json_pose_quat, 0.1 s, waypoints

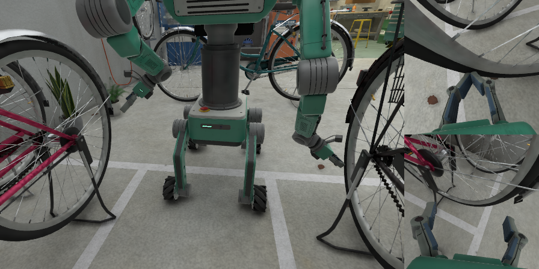R 144 -392 423, 26 -73 -64, -94 -33 0, 116. L 75 534 163, 4 79 -61, 100 -5 0, 0. Base. Camera 907 104 724, -86 -18 -47, -19 98 -3
{"right": {"position": [0.144, -0.392, 0.423], "rotation": [0.245, 0.738, -0.524, 0.348], "gripper": 0.116}, "left": {"position": [0.075, 0.534, 0.163], "rotation": [0.306, -0.649, -0.619, -0.320], "gripper": 0.000}, "base": [0.000, 0.000, 0.000]}

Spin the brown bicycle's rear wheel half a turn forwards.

{"right": {"rotation": [0.246, 0.737, -0.524, 0.348]}, "left": {"position": [0.033, 0.541, 0.226], "rotation": [0.336, -0.633, -0.602, -0.352]}}
